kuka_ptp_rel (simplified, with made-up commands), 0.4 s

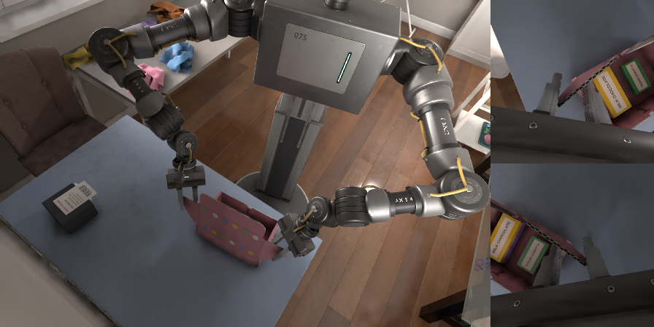R joints 80 49 -112 117 -34 -34 -71, 518 -234 163, 46 27 -84, 51 -86 0, 30. L joints 75 26 -98 99 -43 -26 -79, 565 56 164, 35 -41 -84, -76 -65 0, 30. Torso joints 852. Base. Camera 935 3 1016, -60 -12 -79, -32 94 10

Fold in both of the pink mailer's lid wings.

R: PTP_REL {A1 -0.27, A2 -0.49, A3 -0.21, A4 2.22, A5 -0.58, A6 -2.47, A7 1.68}
R: GRIP(8.3)
L: PTP_REL {A1 -0.23, A2 0.07, A3 -0.12, A4 2.53, A5 -0.77, A6 -2.00, A7 1.76}
L: GRIP(8.7)
